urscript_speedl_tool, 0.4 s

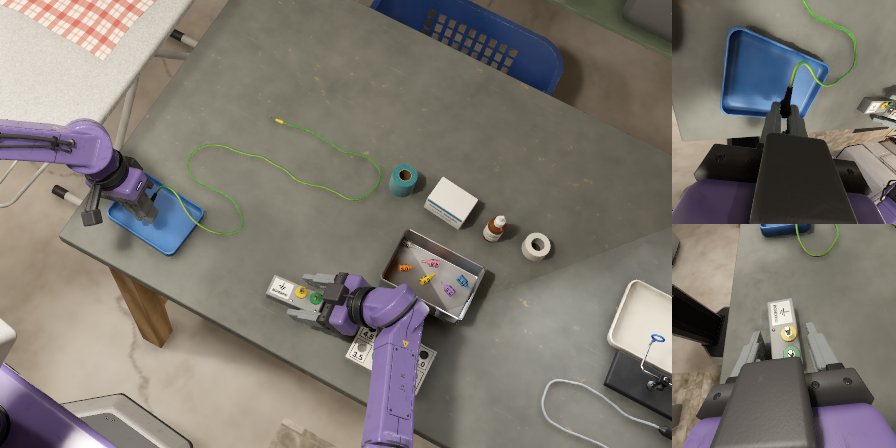R 70 1430 448, -72 63 29, 38 0 93, 60. L -217 1399 589, 35 93 -14, 86 -37 -35, 13. Camera 2257, 8 92 38, 100 -9 0

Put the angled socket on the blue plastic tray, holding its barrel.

speedl(in_tool([0.004, 0.000, -0.025, 0.00, 0.00, 0.00]), a=5) # right
rq_move(59) # right
speedl(in_tool([0.000, -0.003, 0.008, 0.00, 0.00, 0.00]), a=5) # left
rq_move(255) # left
